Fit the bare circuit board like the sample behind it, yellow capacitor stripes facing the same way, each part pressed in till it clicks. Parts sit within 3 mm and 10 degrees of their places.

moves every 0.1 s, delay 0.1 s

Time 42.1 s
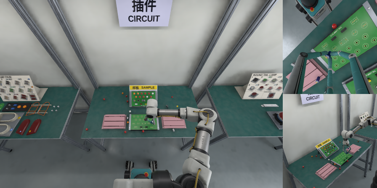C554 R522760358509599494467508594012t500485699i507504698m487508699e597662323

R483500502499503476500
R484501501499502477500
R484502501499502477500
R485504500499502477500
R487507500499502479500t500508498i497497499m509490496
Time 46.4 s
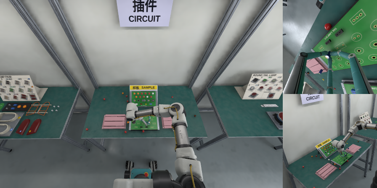C554 R516768359551585493475523594011t500486699i506503698m488508699e556666335

hold
R500504499t499512496i496498499
R500505499
R500505499
R500505499
hold
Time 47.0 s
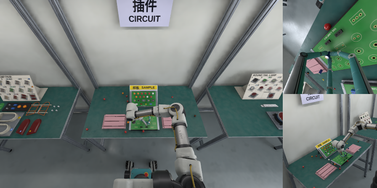C554 R516769360552585493475523594011t500486699i505503698m486507699e556666336

hold
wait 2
Rt499517494i492495497m521484491
Rt499519493i490494496m523483489
Rt499519493
R501505498t499518494m522483490
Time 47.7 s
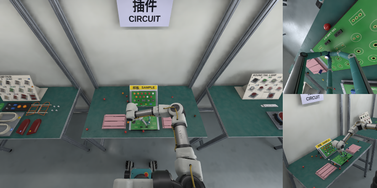C554 R516769360552585493475523594010t500486698i504502697m487507698e556667336

R501506498t499518493m521483490
Rt499518493i491495497
R501506499t499518493
hold
hold
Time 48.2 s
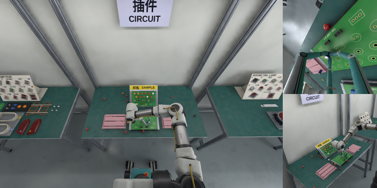C554 R516769360552585493475523594009t500486698i504502697m486507698e556667336

Rt499518494i493496498m522484490
Rt499518494
Rt499518494
Rt499517494i495497499
Rt499517494
Rt499517494
Rt499516495i496498499m522485490
R502503498t499514496i497499500m520486492
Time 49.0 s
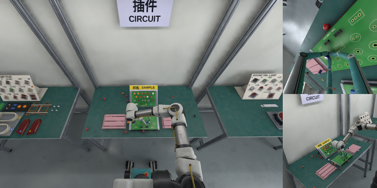C554 R516769360551585493475523594008t500487697i503501697m485506699e556667336

R502501498t499513496i498500500m519487492
R502499498t499512497m518487493
R501497498t499511497i499500500m517487493
R501495498t499511497m516487493
R500493499t499510497
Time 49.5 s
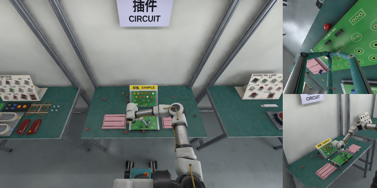C554 R516769359551586493475523594009t500487698i504503698m486508699e557666335

R499491499t499506498i501501500m510490495
R499489499t499506498m510490496
R502484498
R509479498501500500500t499507498m512489495
R526478496502501500500i495497498m513491495
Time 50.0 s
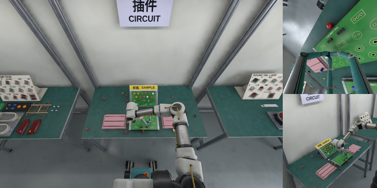C554 R517764359551586493475523594011t500487698i505503698m486508699e558664335

R543480493503501501500t500503500i500500499m508493498e547480493
R558486491503501501500t500505499i499500499m509492497e556481489
R564493490503500500500t500506498i497500499m509491496
R566500490503500500500t500508497i497499499
R563506491503500500500m508491496
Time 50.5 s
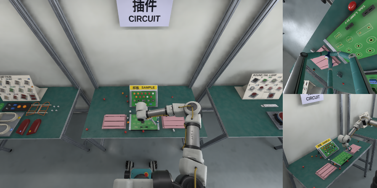C554 R538758357550586497475518595010t500485699i505503697m489508699e577656332

R555513491503500500500
R544518493503500500500e535506482
R529521495e522507488
R516520497
R506514498501500500500
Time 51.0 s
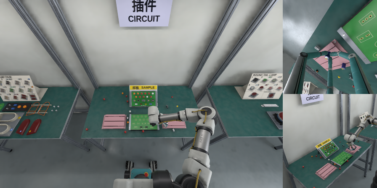C554 R558765354549587500475514596010t500485699i504503697m489508699e596657323

hold
Rt500508498i498499500m507490497
hold
hold
hold
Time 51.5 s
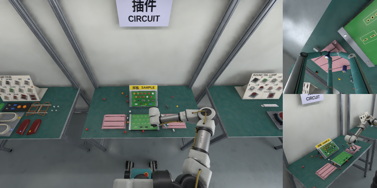C554 R559768354549587501475513596010t500485699i504503697m488508699e597659323

hold
R499500500501507500500
R499501501502513500500
R499503502502517500500
R500503502502516500500
R500503501502511500500
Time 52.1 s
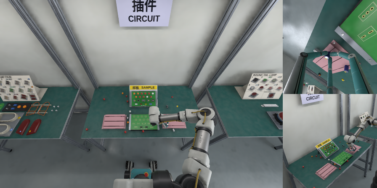C554 R559769354549587496487512598010t500486699i504503697m488508699e596660323

R500503500
R499504499
R499503499
hold
hold
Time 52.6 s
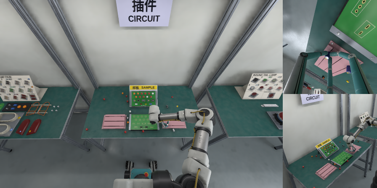C554 R559771355549587493496510599010t500486699i504503697m488508699e595662323

hold
R499501499
R499502499
hold
hold
Rt500507498m507492497
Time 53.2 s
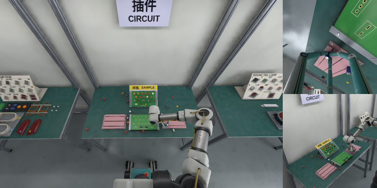C554 R559771355549587493496510599010t500486699i504503697m488508699e595663323

Rt500502499i499500500m502497499
Rt500499500i501500500m499500500
Rt500499500i502501500m499501500
Rt500498500m499501500
Rt500497500i503502500m498501500
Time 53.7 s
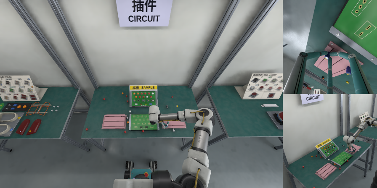C554 R559772354549587493496510599013t500484699i505504697m486509700e595663323

Rt500494500i507504501m495502500
Rt500494500i512507501m494503500
Ri511506501m496502500
Ri510505502
Ri510504503
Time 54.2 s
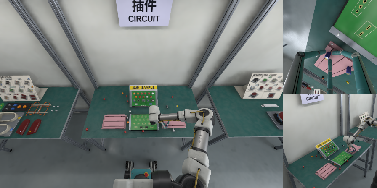C554 R559771355549587493496510599028t500477699i513509697m480512700e595663323

Ri511505503
Ri512505503
Ri513506503
Ri514506504
Ri514507504
Ri515507504
Ri516508504
R499499500i517508505
R499496500i518508505
R499493499i518509505
R499491499i517509504
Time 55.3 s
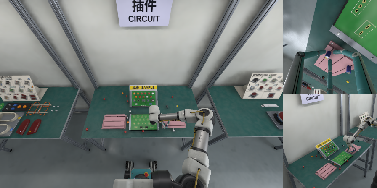C554 R560770355549587493496510599032t500477699i518510699m480512700e596662324

R499489499500500501500t500502500i505503501m502498500e504492498
R501486498501501507500i493496498m504497499
R503484498502501513500t500506498i482490495m509494497
R506483497504502519500t500510497i479488493m513492495
R508484497504502521500t500500501i499500500m498501501
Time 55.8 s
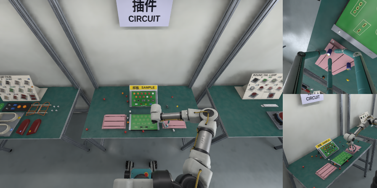C554 R560766354542590494496509600027t500479699i519510699m484509699e602659320

R509485497504503523500t500496502m493504503
R509486497504503523500
R508489497504502521500
R507493497503502517500
R504496498502501511500
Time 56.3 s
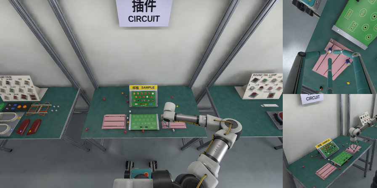C554 R561761354510599499498502600028t500479699i517510699m482510700e621657302

hold
hold
hold
hold
hold
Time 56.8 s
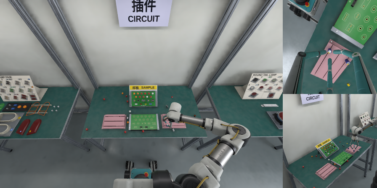C554 R561760354500600500499500600028t500479699i518510699m482510700e626657296

hold
R499504499
R499508498e500502500
R500512498e499503501
R500512498e499503501
R500513499500500501500
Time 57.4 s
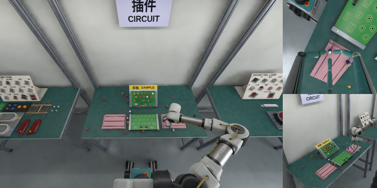C554 R561763354500600500499500600028t500479699i518510699m482510700e625658297

R499513499
R499512499
R498510499500500500500
R499506499
hold
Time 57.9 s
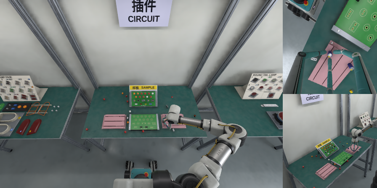C554 R561769354500600500499500600028t500479699i518510699m482510700e625660298

hold
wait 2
Rt500505500i496498500m505497500
hold
Ri496498500m505497500
Rt500505500i496498500m505497500
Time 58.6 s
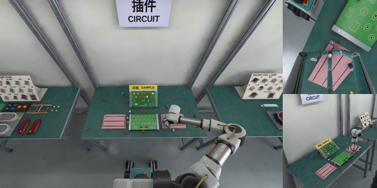C554 R562770354500600500499500600021t500483699i515509699m486508700e625661298

Ri496498500m505497500
Rt500505500i496497500m505497500
Rt500506498i491495497m510495496
Rt500519492i476486488m525486487
Rt500530485i462478478m539478477
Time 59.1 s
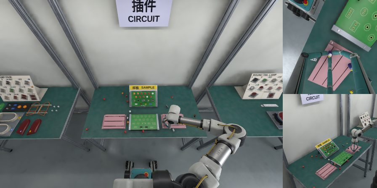C554 R562770354500600500499500600014t500487700i512507700m489506701e625661298

Rt500532484i459476475m540476475
Rt500531486
Rt500529487i460475476
hold
hold
